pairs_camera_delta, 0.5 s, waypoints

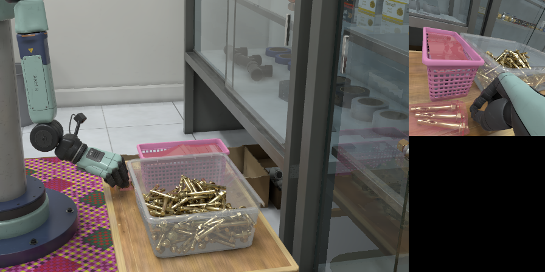R -214 125 1581, 39 72 58, 87 -9 -48, 0, tips 11 44 123, 17 50 125, 7 45 63, -10 43 56, -22 42 51. Camera 706, 2 -94 -35

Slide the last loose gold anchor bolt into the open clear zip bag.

position x=+2 y=-19 z=+21 rotation rx=-12.8 ry=+3.0 rz=+17.1 grip=+1 thumb thumb_x=+4 thumb_y=+2 thumb_z=-1 index index_x=+1 index_y=-4 index_z=-1 middle middle_x=+0 middle_y=+0 middle_z=+1 ring ring_x=+0 ring_y=+0 ring_z=+0 little little_x=+1 little_y=+0 little_z=+0
